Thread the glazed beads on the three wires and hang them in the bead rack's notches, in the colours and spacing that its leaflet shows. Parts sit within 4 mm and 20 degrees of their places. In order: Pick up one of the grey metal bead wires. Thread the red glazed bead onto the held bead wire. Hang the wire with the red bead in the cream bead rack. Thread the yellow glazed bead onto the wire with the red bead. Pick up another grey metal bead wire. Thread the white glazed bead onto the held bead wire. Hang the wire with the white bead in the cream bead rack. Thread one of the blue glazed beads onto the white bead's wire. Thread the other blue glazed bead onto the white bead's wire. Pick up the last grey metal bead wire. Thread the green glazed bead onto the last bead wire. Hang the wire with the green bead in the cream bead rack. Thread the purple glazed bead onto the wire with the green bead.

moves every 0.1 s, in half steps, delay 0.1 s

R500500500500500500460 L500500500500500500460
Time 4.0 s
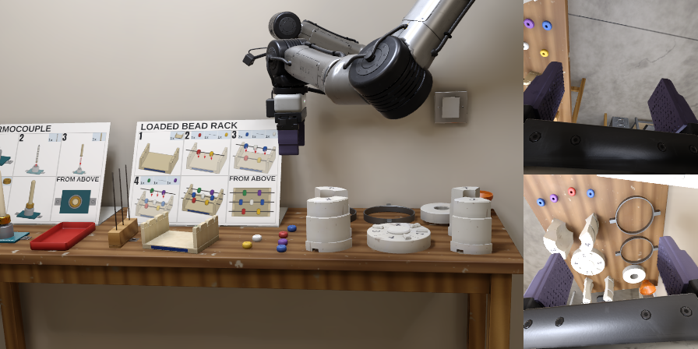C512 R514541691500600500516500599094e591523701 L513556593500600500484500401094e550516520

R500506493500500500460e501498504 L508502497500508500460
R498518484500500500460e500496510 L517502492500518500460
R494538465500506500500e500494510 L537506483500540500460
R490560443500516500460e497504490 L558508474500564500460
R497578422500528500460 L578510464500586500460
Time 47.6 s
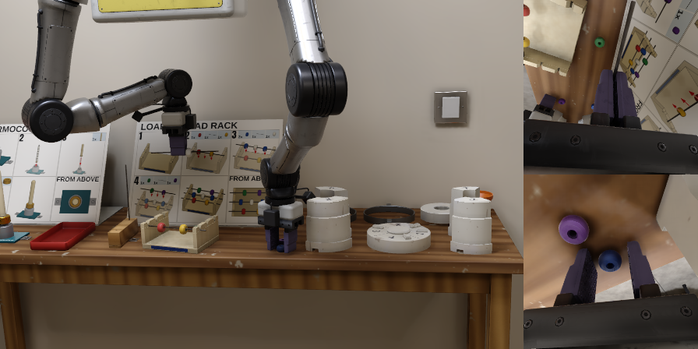C512 R507623635500600500582500443032e525524575 L444574689500600500516500599002e374541648

hold
hold
R500498500
R500484500
R498466502500500502500
R493434509500502510500
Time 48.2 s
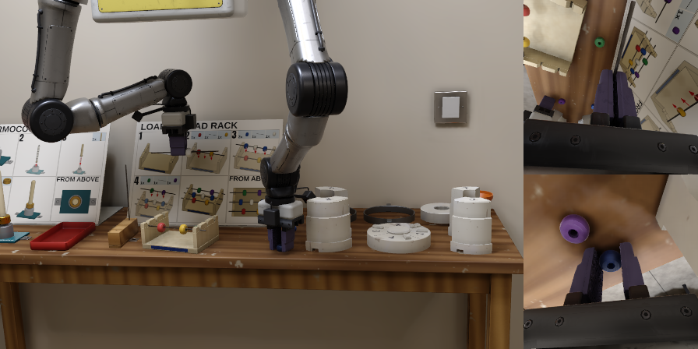C512 R507622635500600500582500443023e525524574 L444574689500600500516500599002e374541648

R485406520497506521500
R470384543494514539500
R453374562491518560500
R441374578489522574500
R438382584486524583500
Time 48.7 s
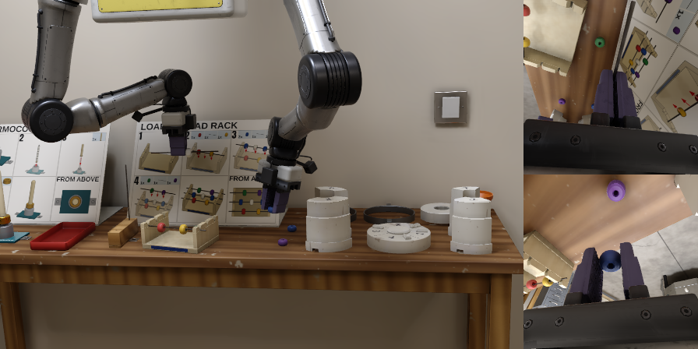C512 R501597643474596498575519436023e532520572 L444574688500600500516500599002e374541648

R436406586486524585500
R437426590487524587500
R439452590486526585500
R445470591488526585500
R450482584489526578500
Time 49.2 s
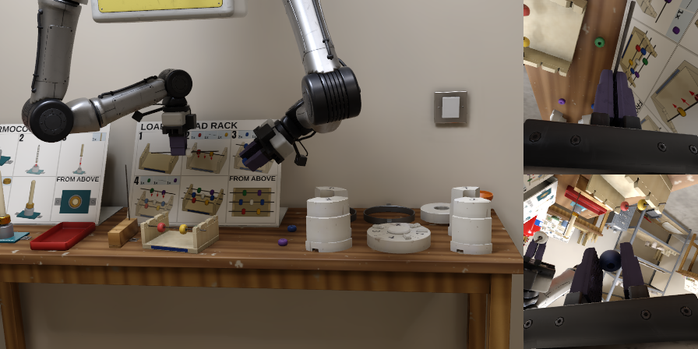C512 R486575665416554501532551420023e531530585 L444574689500600500516500599002e374541648

R457486575490522568500
R468490555492516552500
R480494539495512535500
R491496520497506519500
R495498509
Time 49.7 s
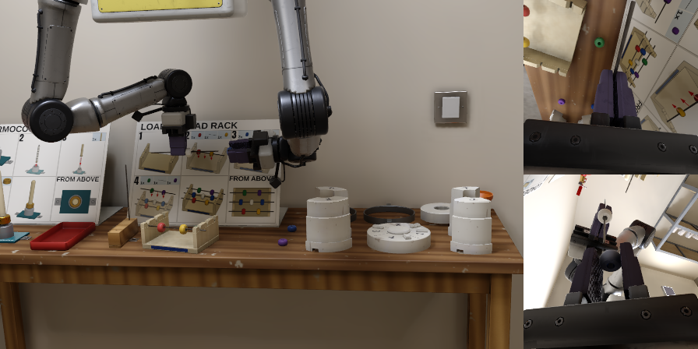C512 R476571683401501516487551415023e518539600 L444574689500600500516500599002e374541648

R498500502
hold
hold
R496500501
R490500501
R482500501
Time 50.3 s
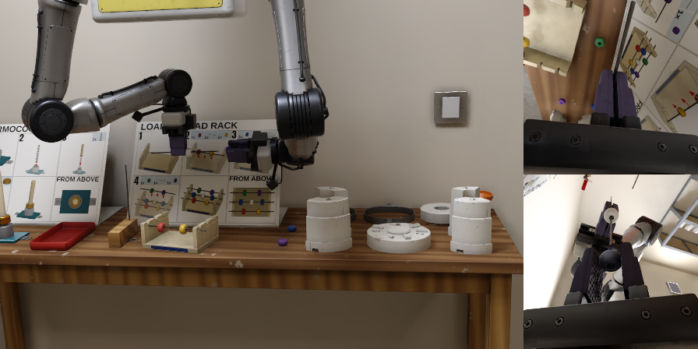C512 R475571683401500516486550415023e518539601 L444574689500600500516500599002e374541648

R476500502
R470500504
R466500505e472502504
R458500506
R453500507
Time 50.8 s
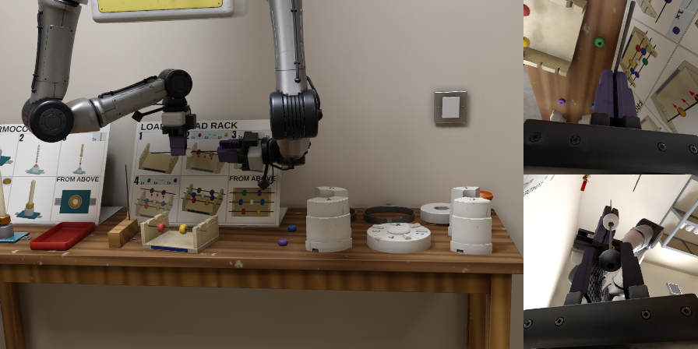C512 R468571684401500516486550415023e512539602 L444574689500600500516500599002e374541648

R453500507
R456500507
R470500504
R484500504500500500511
R494500501
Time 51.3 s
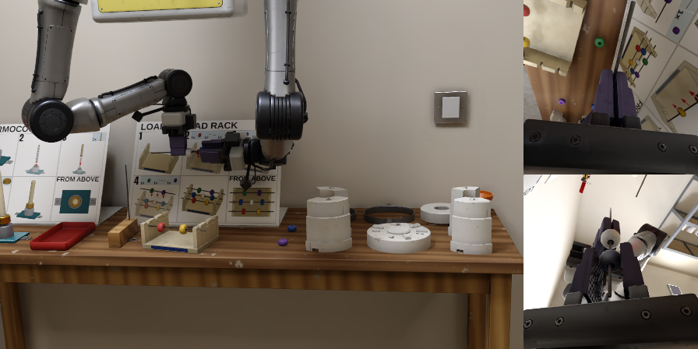C512 R458571686401500516486550415023e507540603 L444574689500600500516500599002e374541648

R498500500
hold
hold
hold
R504500499
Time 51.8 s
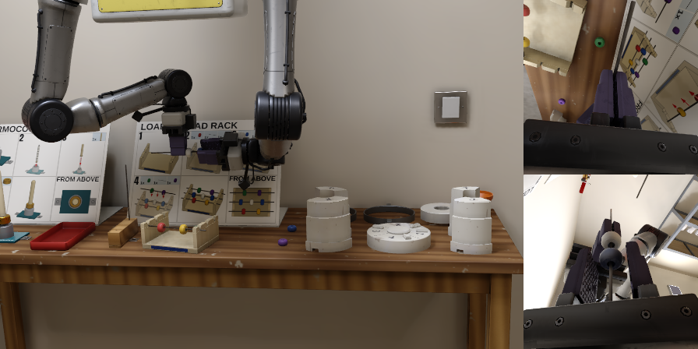C512 R457571686401500516486550415034e507540603 L444574689500600500516500599002e374541648

R520500497
R542500494
R565500488
R575500489
R563502489503498491500
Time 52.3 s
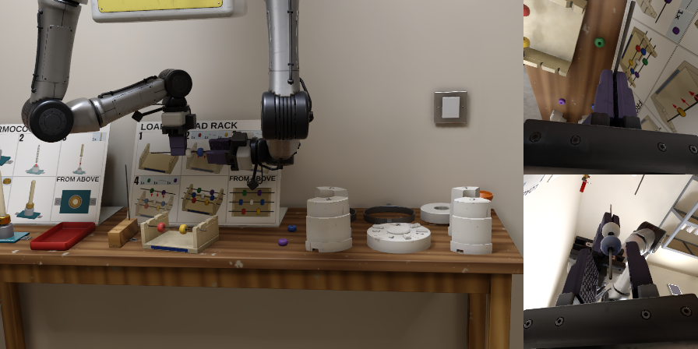C512 R465571685401500516486550415034e512539602 L444574689500600500516500599002e374541648

R545504491505492481500 L500500500500498500500
R540508486510484460500 L502500500500488500500
R550510482514478443500e566490492 L506500499500472500500
R560512479516472431500e576486495 L514500498500446500500
R566518480519470424500e579484500 L520500497500420500500
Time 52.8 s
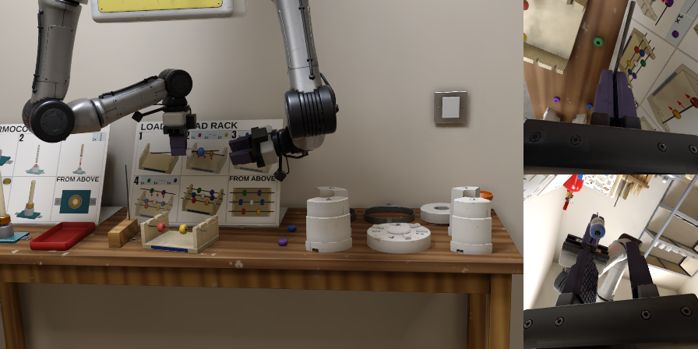C512 R479573681403525507509556418034e525538600 L444574689500600500507500600002e375542646

R570530481520468420500e576482505 L522500497500400500500
R572550481518468420500 L524500496500392500500
R574580481518470420500 L520500497500390500500
R577606484520470420500 L518500497500388502500
R573618485519470424500 L512500496500388502500
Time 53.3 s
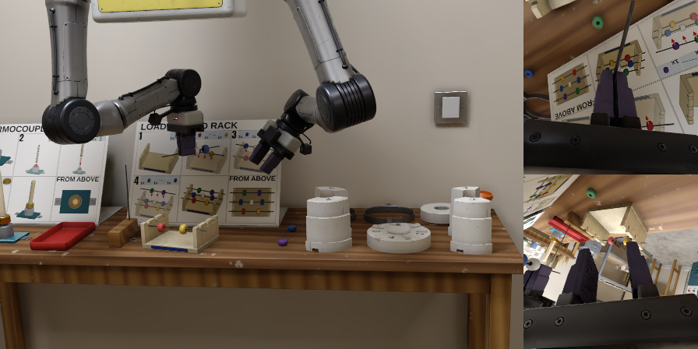C512 R499587676449586494570537439034e544533601 L450574688501600500422501563002e400541625

R567612486516472431500 L506500497500388502500e577476446
R553592490514478445500 L502500500502390500500e540486472
R538566494512484460500 L500498502502390500500e511496492
R520538497507492477500 L500498502500388500500e502498500
R510516499502496488500 L500500500500388500500e498500502
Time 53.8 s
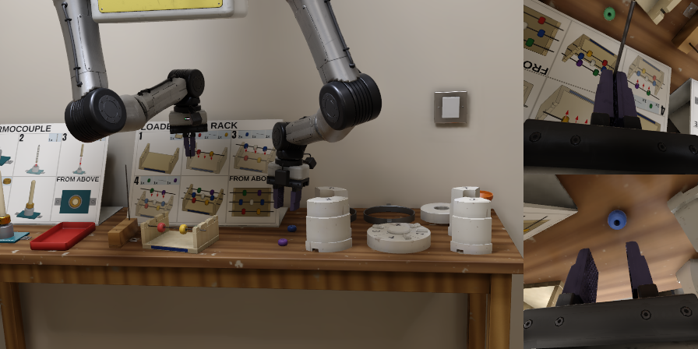C512 R512609673495600499590504457034e544534603 L451574687500600500402500479002e410537617

R504504499 L502500500500390500500e498500500
L500500500500394500500e496502503
L500498500500408500500e498500502
L500500500500428500500e502500498
L500500500500452500500e504498497
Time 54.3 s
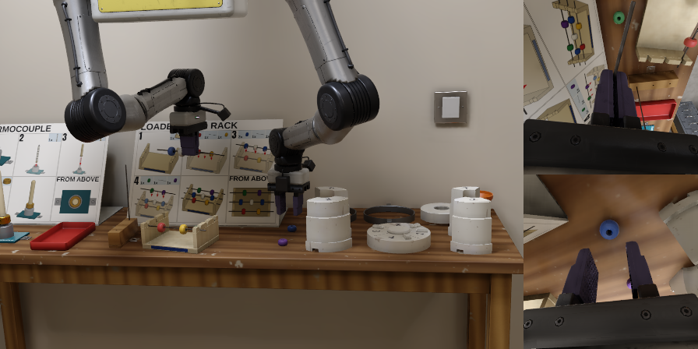C512 R513611673500600500591500459034e543534603 L451574687500600500460500408002e410537618

L500500500500472500500e502500500
hold
L500500500500496500500
hold
hold
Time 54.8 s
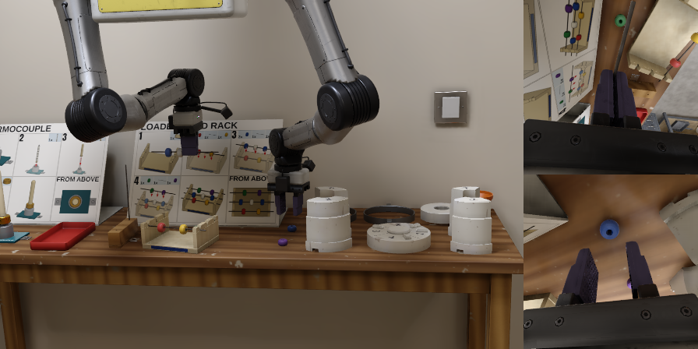C512 R513611673500600500591500459034e543534603 L451574687500600500483500401002e410537617

hold
R500512500
R502526500
R500542500
R500548500
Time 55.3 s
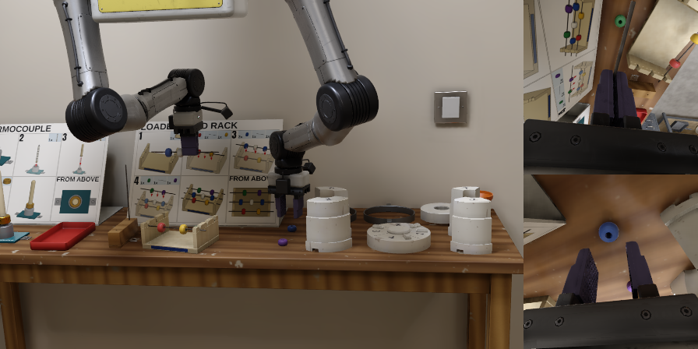C512 R513614672500600500591500459034e542535604 L451574687500600500484500401002e410537617

R498540500
R500526500500500500484
R502512500
R500504500
hold
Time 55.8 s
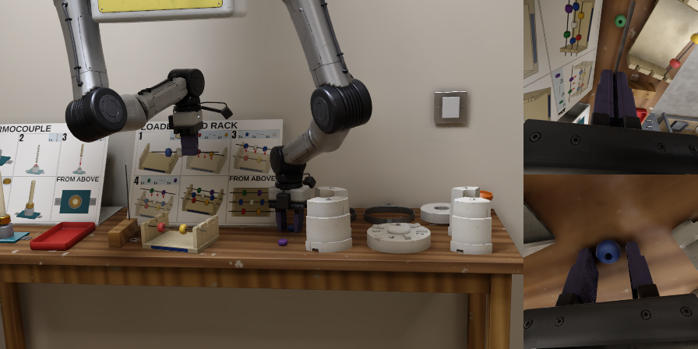C512 R513623672500600499591500459034e540536606 L451574687500600500483500401002e410537617

hold
R500500500
R500498500
R500486500
R500466500500500502500
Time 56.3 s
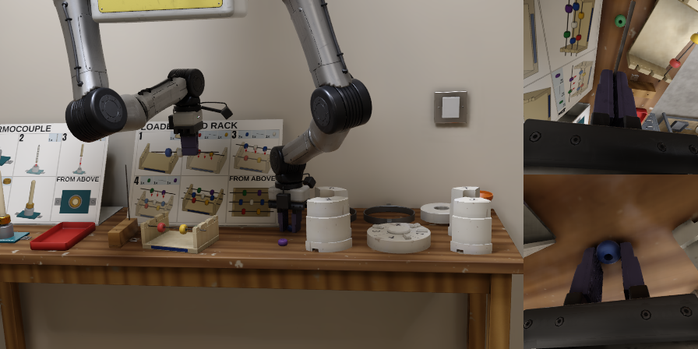C512 R513621673500600500591500459023e540536606 L451574687500600500483500401002e410537617

R492434501499504508500
R482406503495508519500
R462384506490516540500
R447374508485522559500
R435372512482528571500
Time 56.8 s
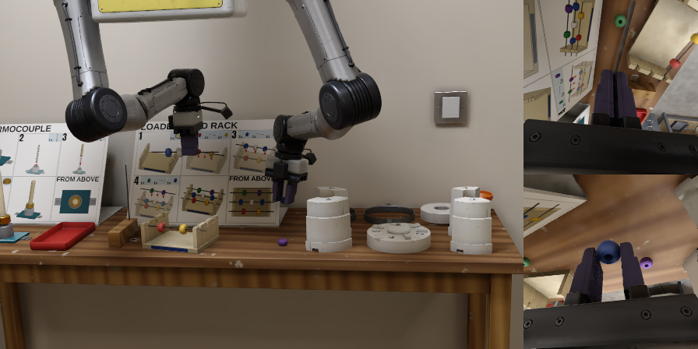C512 R508600673480598497586516451023e544533601 L451574687500600500483500401002e410537617

R429376513479530578500
R427396515480532582500
R430420517480532582500
R430446519480532582500
R432466518480532582500
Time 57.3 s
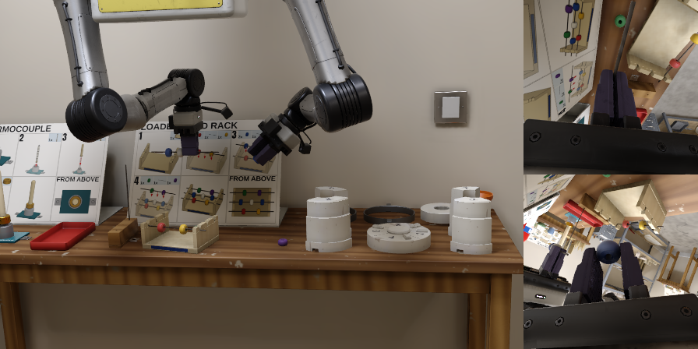C512 R491574677422562497545552427023e540534598 L451574687500600500483500401002e410537617

R438480517481530578500
R446486516484528569500
R458488514486524555500
R469492511490516540500
R485496506495510523500
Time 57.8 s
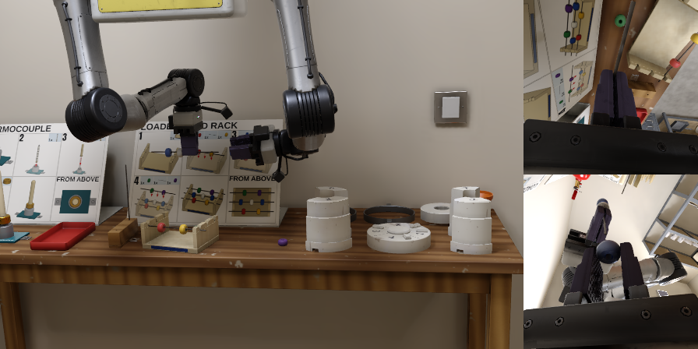C512 R477569681401507514492552415023e522538598 L451574687500600500483500401002e410537617

R495498505498504510500
R498500500
hold
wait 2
R496500501
R490502501
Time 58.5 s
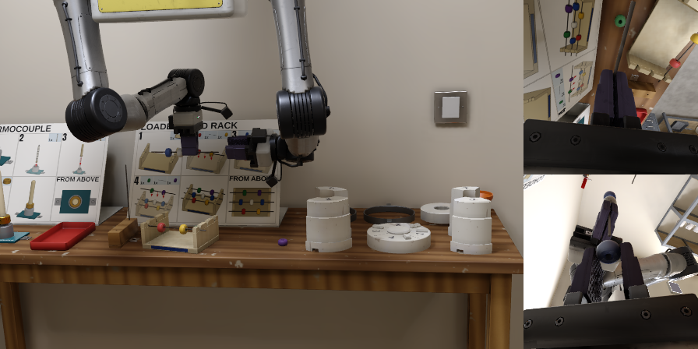C512 R475569682401500516486550414023e519538599 L451574687500600500483500401002e410537617

R482502503
R474502504
R470500504e474502504
R467500507
R459500508
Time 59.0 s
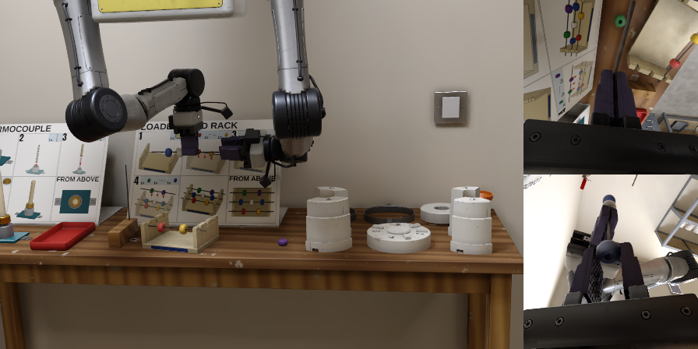C512 R470569683401500516486550414023e514539600 L451574687500600500483500401002e410537617

R451500507
R451500507
R458498506
R474500504
R486500500500500500511
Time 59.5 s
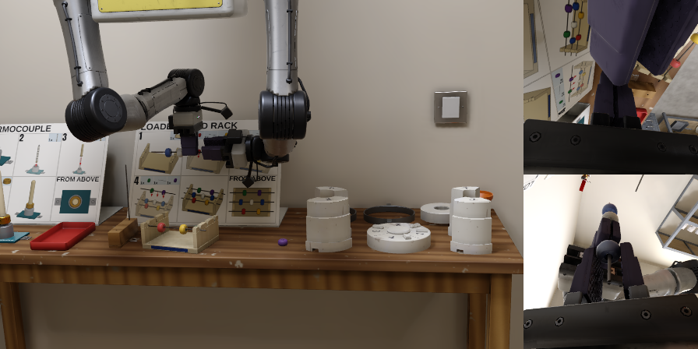C512 R459569685401500516486550414023e509539601 L451574687500600500483500401002e410537617

hold
hold
hold
R504500499
R520500497
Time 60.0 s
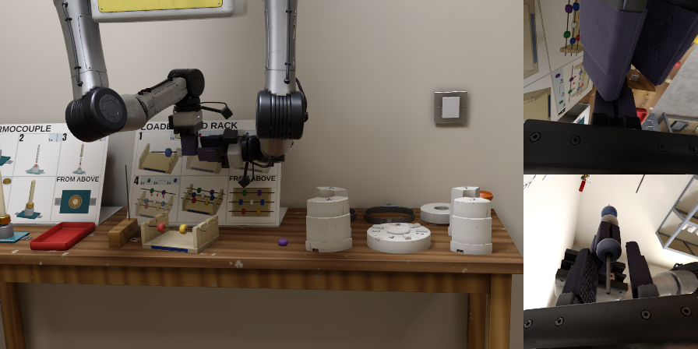C512 R457569685401500516486550414034e508539601 L451574687500600500483500401002e410537617

R542500494
R565500490500500498500
R577502486501500494500
R570504483501498482500
R556506480499494466500 L500500498
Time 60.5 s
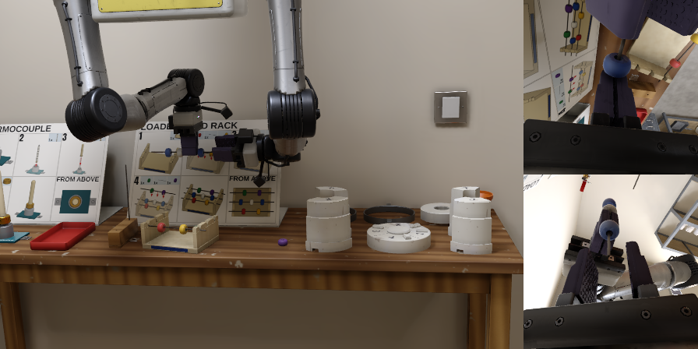C512 R469569683401502516487550415034e515538599 L451574687500600500483500401002e410537617

R549508476499492450500e550482470 L498504486500502500500
R552512472499492437500e552478468 L497512468500506500500
R556512469498492432500e556476469 L496536436500514500500
R558512469498492430500e555478474 L496562408500518500500
R554510472498492434500e545480479 L494592392500520498500
